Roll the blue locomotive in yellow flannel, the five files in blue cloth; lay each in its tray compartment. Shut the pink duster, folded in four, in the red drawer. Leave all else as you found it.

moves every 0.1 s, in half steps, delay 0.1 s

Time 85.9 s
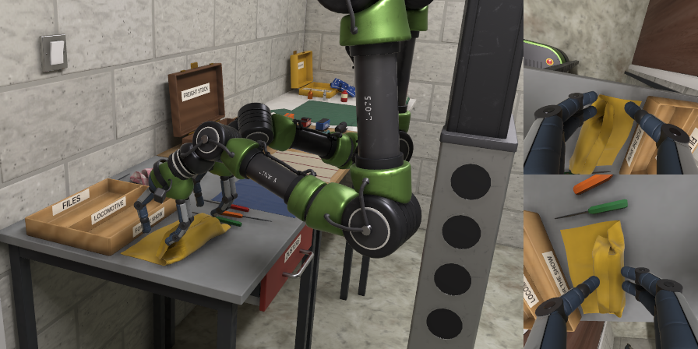C519 R477624547486599507587515453030t500476646i512523647m488523647e578590567 L455624509480598505405479522039t500529646i512473647m488473647e553588454

R466500481481500464500 L476494486496498480500
R468500482481500466500 L476494488494498480500
R468498482482500468500 L478494488494496482500
R474498488484500474500 L484496492496498486500
R482498490488500482500 L490496494498498490500
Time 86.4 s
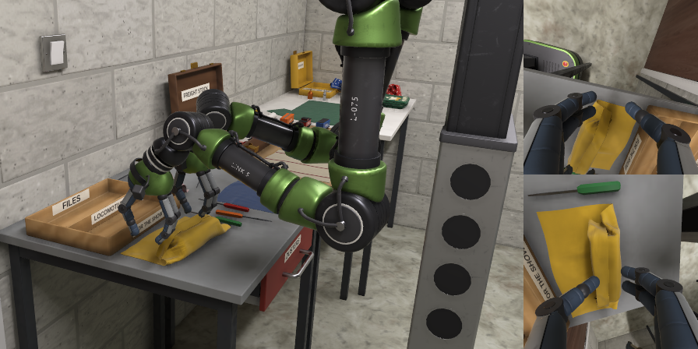C519 R470624543514599492587484453030t500476646i512523647m488523647e559587561 L450623506495600501402495521040t500529646i512472647m488472647e543590461

R492498496494500490500
hold
hold
L502498500
R502498500
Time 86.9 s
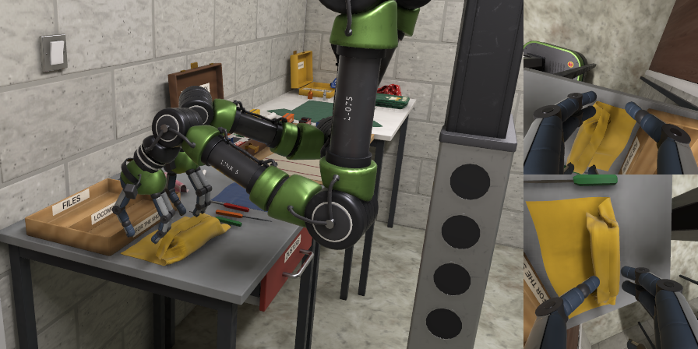C519 R468624541522597487585474454030t500476646i512523647m488523647e552586560 L449623505500600500402500520040t500529646i512472647m488472647e540590463

R502500500500500500500t500497500i500504500m500504500
R500502500496500494500t500495500i500505500m500505500
R496508502492500486500
R492512506488502478500
R488516508484502470500
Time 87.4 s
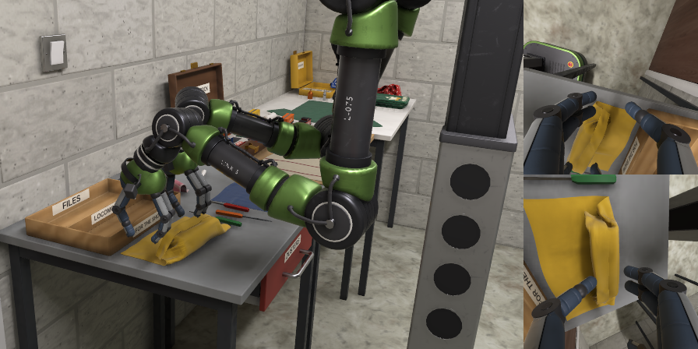C519 R467625541527595485584469455039t500471646i512527647m488527647e550585560 L449623505500600500402500520040t500529646i512472647m488472647e540590463

R486518508481504466500
R486518508479504464500
R488520508479502466500
R490518508482502470500
R492518506488502480500
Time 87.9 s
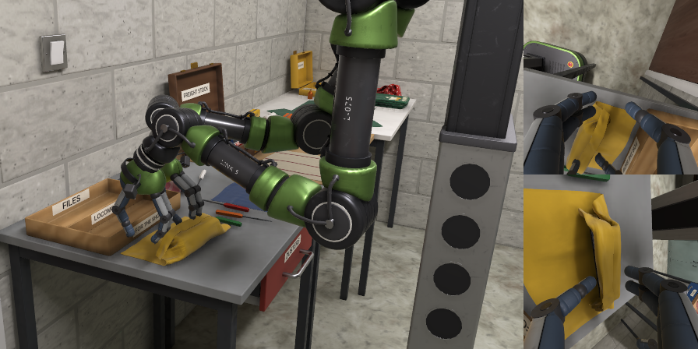C519 R464629543550582471571443459040t500471646i512527647m488528647e536579561 L449623505500600500402500520040t500529646i512472647m488472647e540590463

R496518504494502488500
R498516502
R500514502t500501500i500499500m500499500
R502508500t500504499i500496499m500496499
R504506500t500504500i500497500m500496500
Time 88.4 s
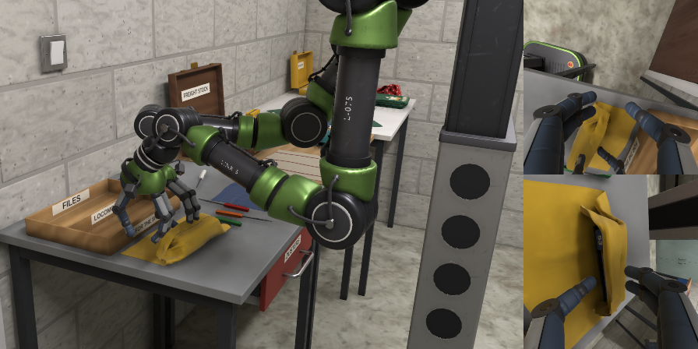C519 R463633543556576468566436461039t500471646i512527647m488527647e530576562 L449623505500600500402500520040t500529646i512472647m488472647e540590463

R504504498t500503499i500497499m500497499
R506504498t500507498i500494499m500494499
R506504498t500501500i500499500m500499500
R506504498t500504499i500497499m500497499
R504504498t500500502i500498501m500499501
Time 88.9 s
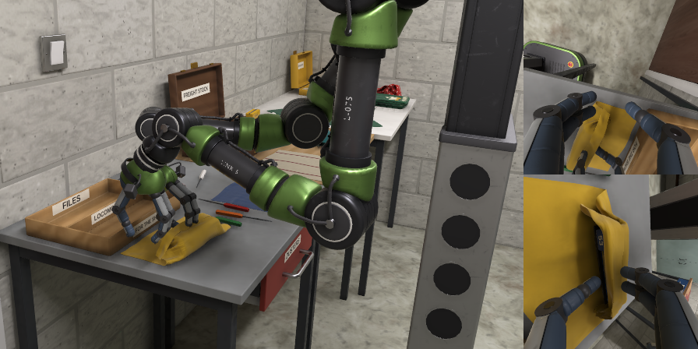C519 R464634543556577468566436461028t500477644i512522646m488522646e531576562 L449623505500600500402500520040t500529646i512472647m488472647e540590463

R506504498t500501500i500499500m500499500
Rt500505499i500495499m500496499
R506502498t500501500i500499500m500500501
Rt500505499i500496499m500496499
Rt500500501i500500501m500499501
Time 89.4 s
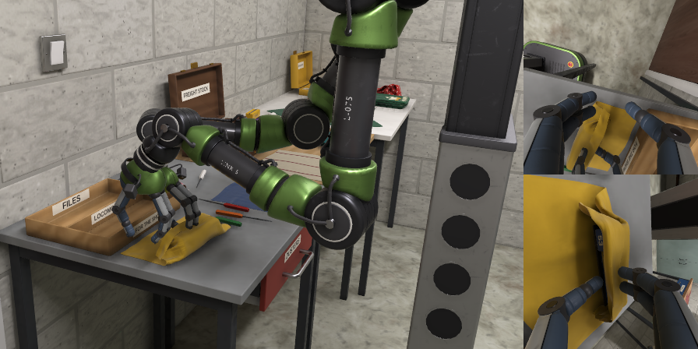C519 R465635542556577468566436461022t500480644i512519646m488520646e531577562 L449623505500600500402500520040t500529646i512472647m488472647e540590463

R502500500t500503499i500498499m500497499
Rt500499501i500500501m500500501
Rt500503499i500497499m500497499
Rt500508497i500494498m500494498
Rt500499501i500501501m500500501
Rm500502501
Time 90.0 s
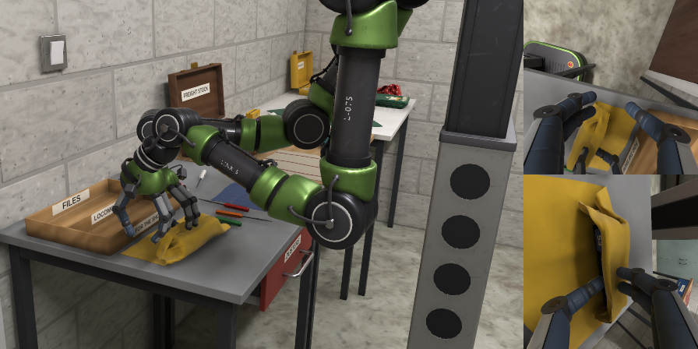C519 R465635542556577468566436461012t500486643i512515645m488516645e531577562 L449623505500600500402500520040t500529646i512472647m488472647e540590463

hold
Ri500502501m500502501
hold
R502498502t500502499i500498499m500498499
R500498502t500506498i500494498m500495498
R498496504t500501499i500498499m500498499
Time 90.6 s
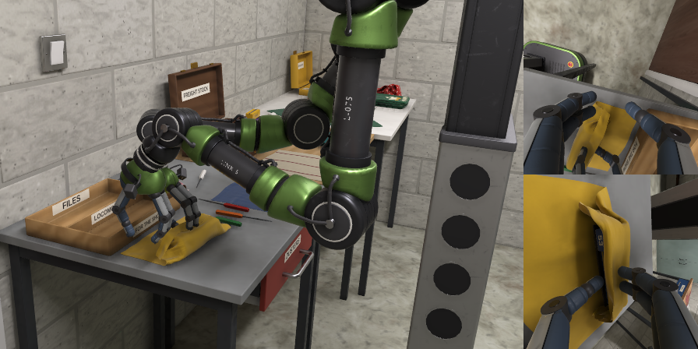C519 R465635542556577468566436461019t500482645i512518647m488518647e531577562 L449623505500600500402500520040t500529646i512472647m488472647e540590463

R498496504498500502500t500503499i500497499m500496499
R498496504t500502502i500497501m500497501
R498496502
R498496502500500500500t500503501i500496501m500497501
R498496502t500505500i500494500m500495500
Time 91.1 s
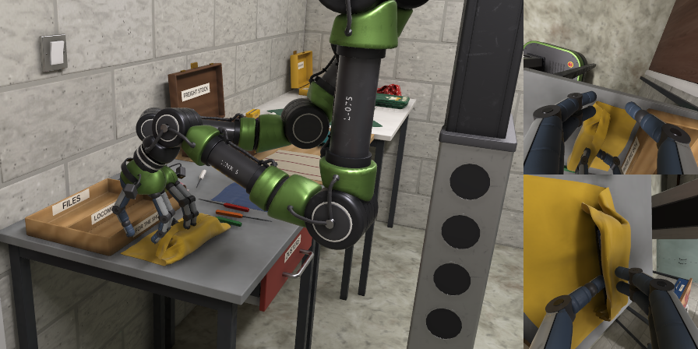C519 R464635543555577467566436462011t500486646i512514647m488514647e531576562 L449623505500600500402500520040t500529646i512472647m488472647e540590463

R498498504t500506500i500494500m500494500
R498498504t500506500i500493500m500494500
R498498504t500506500i500493499m500494500
R498498502t500506499i500492498m500493499
Rt500506500i500491499m500493499
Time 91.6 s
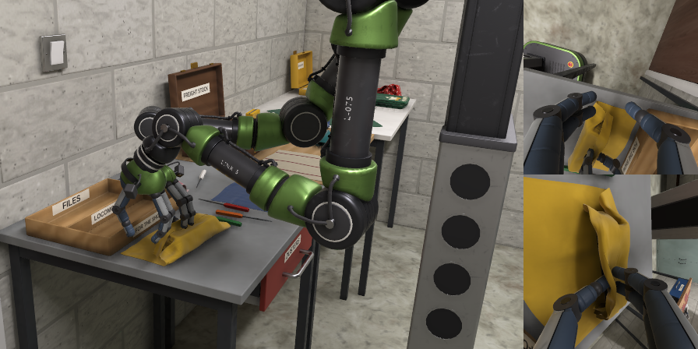C519 R463634544555577467566436461000t500493646i512509648m488509648e530576563 L449623505500600500402500520040t500529646i512472647m488472647e540590463

Rt500503500i500497499m500492499
R502500500t500504498i500495498m500495498
Rt500510495i500490495m500491496
Rt500513494i500487495m500488495
Rt500515493i500486494m500487494
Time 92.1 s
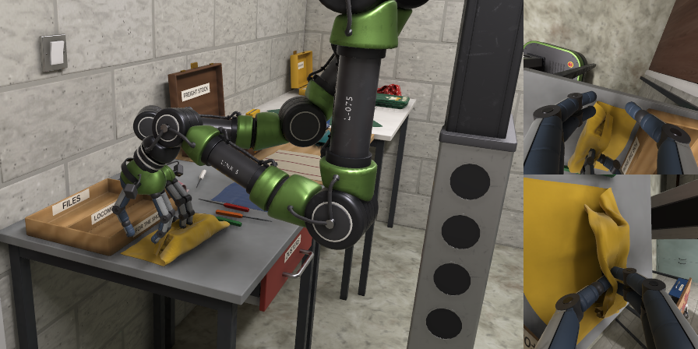C519 R462634544555577467566436461000t500495646i512508648m488507648e529575563 L449623505500600500402500520040t500529646i512472647m488472647e540590463

Rt500514493
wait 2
R502504500
R500506502502500500500
R496508504
R496512504
R498516502
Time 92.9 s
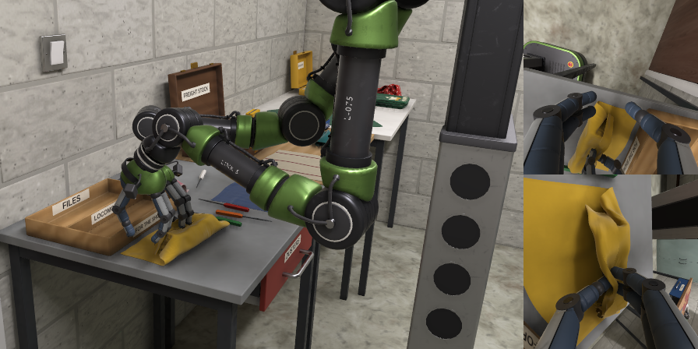C519 R462634544555577467566436461000t500495646i512508648m488507648e529575563 L449623505500600500402500520040t500529646i512472647m488472647e540590463

R502520502
R502518500
R502514500
R502512500
R502512500
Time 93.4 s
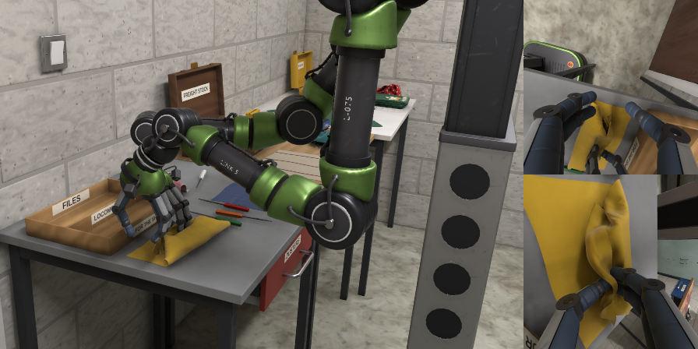C519 R461637545556577468566436461000t500495646i512508648m488507648e528574563 L449623505500600500402500520040t500529646i512472647m488472647e540590463

hold
hold
hold
hold
hold
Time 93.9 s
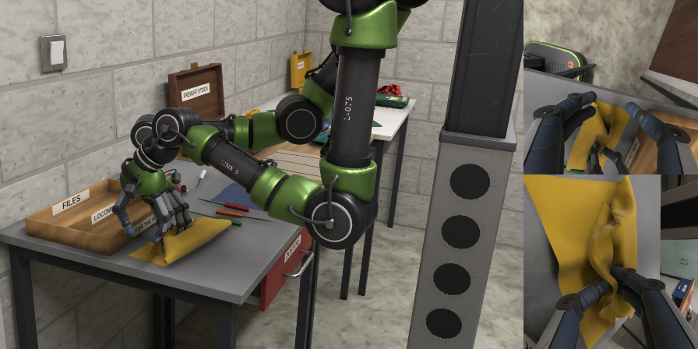C519 R461639545555577468566436461000t500495646i512508648m488507648e527574563 L449623505500600500402500520040t500529646i512472647m488472647e540590463

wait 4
R502498502t500511494i500489495m500490495
R500498502t500501497i500498497m500499497
R498498504500500502500t500489499i500508499m500509499
R496498504t500485500i500512499m500512499
R496498504502500504500t500485500i500513500m500513500
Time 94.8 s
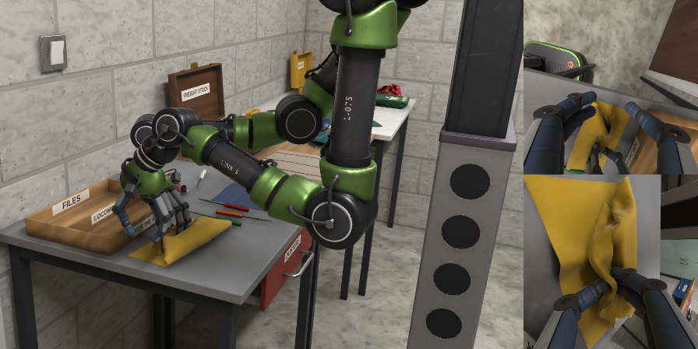C519 R461639545555577468566436461000t500493645i512508646m488508646e527574563 L449623505500600500402500520040t500529646i512472647m488472647e540590463

R494498504502500504500t500492500i500511500m500507500
R494498504502500504500t500498500i500508500
R494498504502500504500
R494498506502500504500t500502500i500498500m500499500
R494498506502500504500t500504498i500495499m500497499
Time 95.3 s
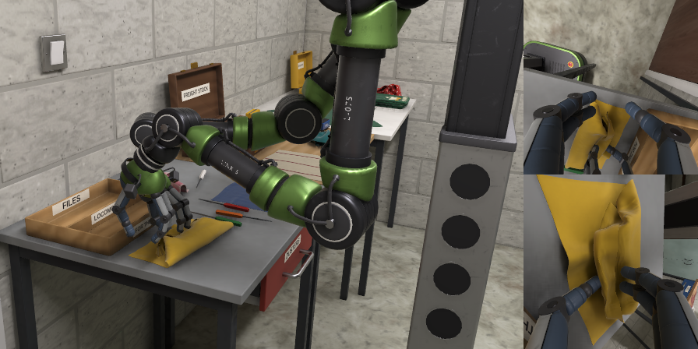C519 R459639546553579469568438460024t500480645i512523646m488519646e527574563 L449623505500600500402500520040t500529646i512472647m488472647e540590463

R494498506502500504500t500502499i500496500m500499500
R494496504502500504500t500497500i500501500m500502500
R494494504t500494501i500504501m500505501
R494492504502500504500t500493501i500505501m500506501
R498486506504500508500t500487501i500512501m500513501
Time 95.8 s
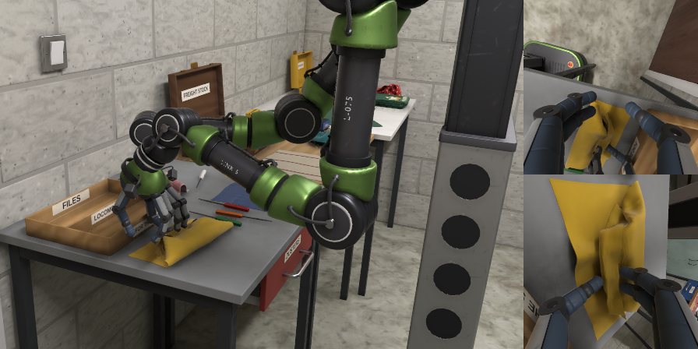C519 R457639547551580470569441459024t500479645i512521646m488519646e527574563 L449623505500600500402500520040t500529646i512472647m488472647e540590463

R500482506508500512500t500477500i500519500m500520500
R506476504512500520500t500476500
R510470502516498528500t500480499
R516468502518498532500t500491499
R518468502521498534500t500502500i500503500m500503500
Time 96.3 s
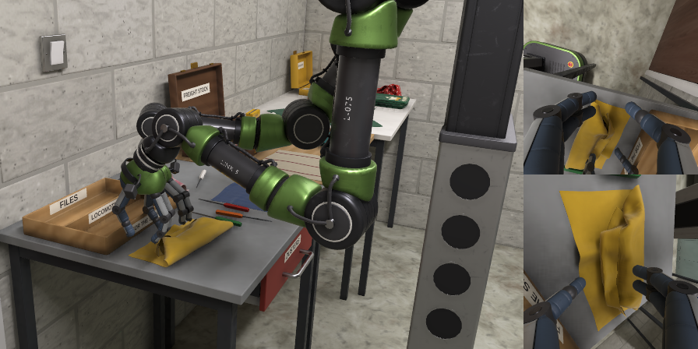C519 R457635548541588476576452456069t500453645i512539647m488539647e533578562 L449623505500600500402500520040t500529646i512472647m488472647e540590463

R522474500521498534500t500506500
R526480496521498534500t500506501i500501500m500501500
R532488492518500532500
R536496489518500532500
R540500487518500532500
